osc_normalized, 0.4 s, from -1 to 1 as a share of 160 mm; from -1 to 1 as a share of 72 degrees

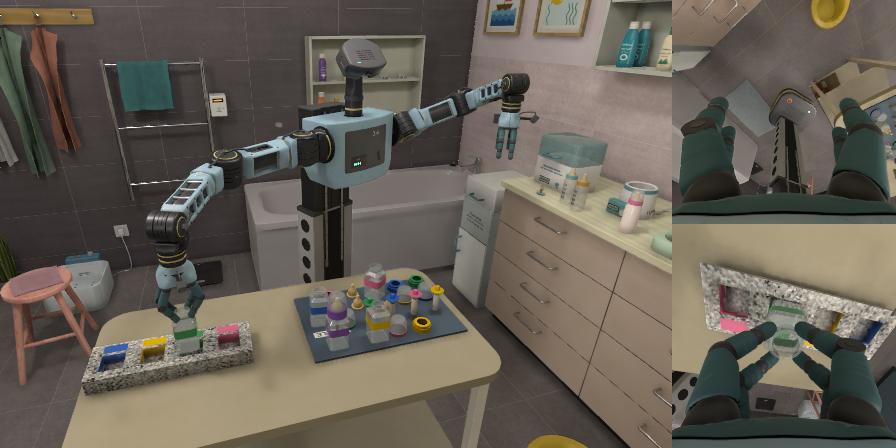R 266 -754 152, 0 0 -100, -21 -98 0, 17, tips 19 -15 130, 19 19 130, -19 17 130, -19 -13 130. L 428 363 369, 0 0 -100, 52 -86 0, 112, tips 19 66 131, 19 -66 131, -19 -66 131, -19 66 131. Base. Camera 1119 -1019 757, -68 60 -42, 66 75 0

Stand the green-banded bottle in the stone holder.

[0.010, 0.024, -0.019, 0.001, 0.001, -0.028, 0.96, 0.000, 0.000, 0.000, 0.000, 0.000, 0.000, 0.000, 0.000, 0.000, 0.000, 0.000, 0.000, 0.000, 0.000, 0.000, 0.000, 0.000, 0.000, -1.00, 0.000, 0.000, 0.000, 0.000, 0.000, 0.000, 0.000, 0.000, 0.000, 0.000, 0.000, 0.000, 0.000, 0.000, 0.000]
